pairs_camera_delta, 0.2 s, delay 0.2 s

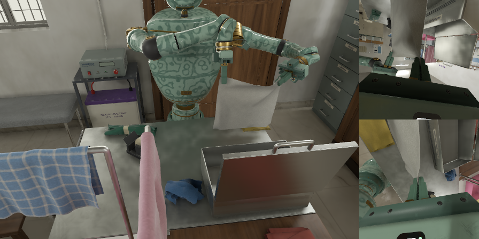R 182 -160 1013, 4 95 31, 1 30 -95, 2. L 412 -156 1024, -75 59 -30, 58 39 -71, 2. Base. Camera 769, -3 -81 -59

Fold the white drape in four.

R: position x=+5 y=+12 z=-2 rotation rx=+1.8 ry=-0.1 rz=-1.6 grip=+1 | L: position x=+6 y=+4 z=-9 rotation rx=+0.1 ry=+0.1 rz=+0.7 grip=+1 | base forward=+0 left=+0 turn_left=+0.0
